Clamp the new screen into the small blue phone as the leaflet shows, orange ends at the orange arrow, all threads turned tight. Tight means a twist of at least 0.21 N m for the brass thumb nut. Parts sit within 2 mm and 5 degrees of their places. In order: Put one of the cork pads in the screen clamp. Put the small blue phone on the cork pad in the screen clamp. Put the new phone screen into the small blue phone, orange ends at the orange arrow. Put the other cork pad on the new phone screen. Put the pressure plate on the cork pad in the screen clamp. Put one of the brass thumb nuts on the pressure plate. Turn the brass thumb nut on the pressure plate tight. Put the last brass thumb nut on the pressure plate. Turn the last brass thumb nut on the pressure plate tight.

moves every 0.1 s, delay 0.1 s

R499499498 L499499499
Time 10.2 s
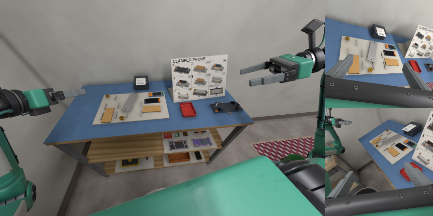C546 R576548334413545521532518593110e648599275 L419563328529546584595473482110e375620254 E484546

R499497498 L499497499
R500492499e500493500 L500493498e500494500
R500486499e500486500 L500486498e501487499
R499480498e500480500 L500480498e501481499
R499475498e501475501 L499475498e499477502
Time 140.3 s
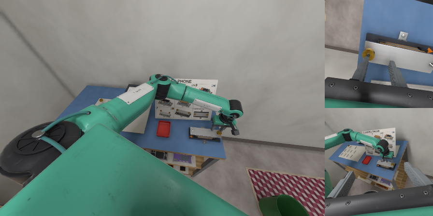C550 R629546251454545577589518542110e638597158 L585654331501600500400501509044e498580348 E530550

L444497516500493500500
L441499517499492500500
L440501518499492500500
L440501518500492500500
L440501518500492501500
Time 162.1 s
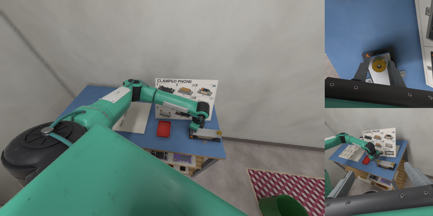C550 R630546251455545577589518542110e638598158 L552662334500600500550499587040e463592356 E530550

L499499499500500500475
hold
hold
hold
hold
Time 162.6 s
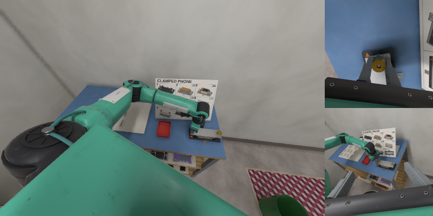C550 R630546250455545577589518542110e638597158 L552662334500600500546500589027e463592355 E530550

L499499499500514500500
L499499499500535501500
L499499499500549501500e505485505
L498499499500553501500
L498499499501554501500
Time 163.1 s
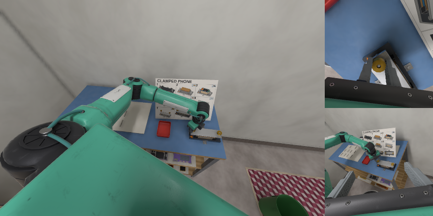C550 R630546250455545577589518542110e638598158 L552662334501600500584499555027e464589356 E530550

L498499499501554502500
L498499499501554502500
L498499499501554502500
L498499499501554502500e507486503
L498499499501554502500
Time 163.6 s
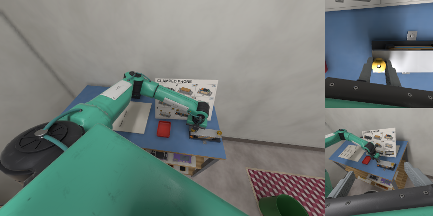C550 R630546250455545577589518542110e638598158 L552662333501600500592499461027e466583358 E530550

L498499499501555502500
L498499500501554502500
L498499500501554503500
L498499500502554502500
L498499500502554502500e509487501
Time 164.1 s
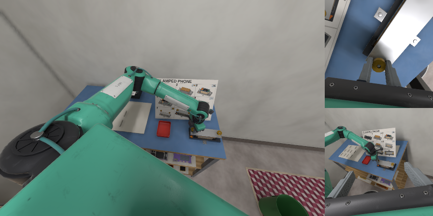C550 R630546250455545577589518542110e638597158 L552662333501600499518499402027e468576360 E530550

L498499500502554502500
L498499500502554502500
L498499500501554501500
L498499500501554501500
L498499500501554501500
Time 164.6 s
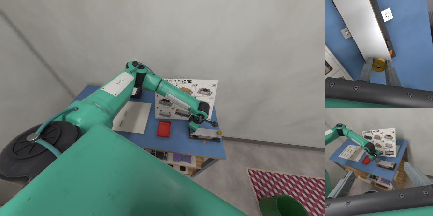C550 R630546250455545577589518542110e638597158 L552662333501600500429500430027e470571360 E530550

L498499500501554502500
L498499500502554502500e507489500
L498499500501554502500
L498499500501554502500
L498499500501555502500
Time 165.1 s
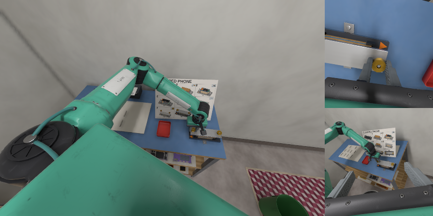C550 R630546251455545577589518542110e638597158 L552662333501600500402501520027e473566360 E530550

L498499501501554502500
L498499501501554502500
L498499501501554502500e507492499
L498499501502540502500
L498499500502519501500
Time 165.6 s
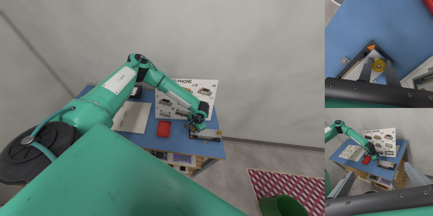C550 R630546251455545577589518542110e638597158 L552662333501600499461502592027e474563361 E530550

hold
L498499500501501501500
hold
hold
L498499500501500501513
hold
